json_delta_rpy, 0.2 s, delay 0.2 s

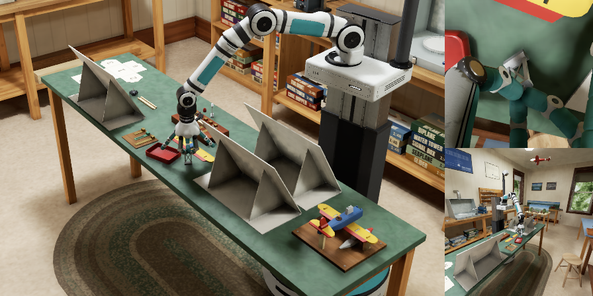R 576 -348 63, 0 0 -100, 65 76 0, 3, tips 0 -8 132, 102 -33 138, 7 8 134, -6 8 134, -102 -33 138. Base. Camera 1987 1210 1395, -61 -59 -53, -70 72 0

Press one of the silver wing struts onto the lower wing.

{"arm": {"position": {"x": -2.9, "y": 2.9, "z": 20.8}, "rotation": {"roll": 0.0, "pitch": -0.1, "yaw": 0.5}, "grip": 0.00, "index": {"index_x": -0.1, "index_y": 0.1, "index_z": 0.5}, "little": {"little_x": 2.9, "little_y": 0.3, "little_z": 1.5}}}
